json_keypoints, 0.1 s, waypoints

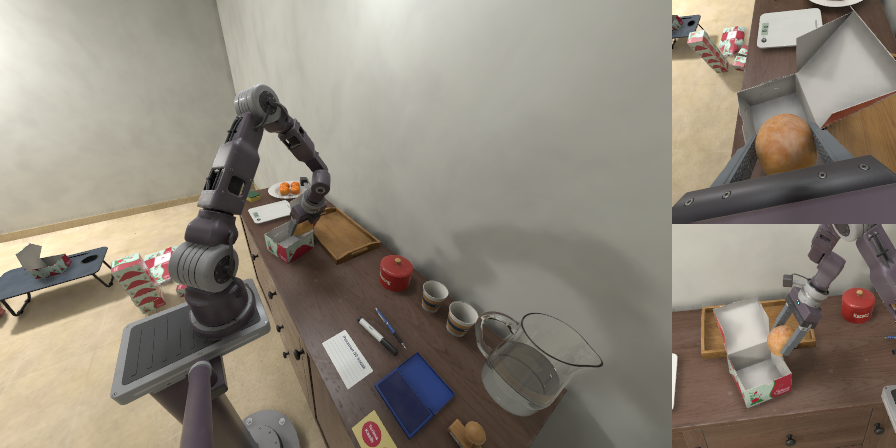R 405 283 140, -10 52 -85, 98 21 2, 75. Camera 156 -384 607, 44 72 -54, 85 -52 0
{"arm": {"points": [417.0, 220.2, 241.5, 358.8, 272.9, 139.0, 451.9, 292.7, 140.6]}}

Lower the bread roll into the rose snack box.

{"arm": {"points": [387.3, 296.3, 243.6, 328.9, 331.6, 134.1, 420.4, 356.3, 134.3]}}
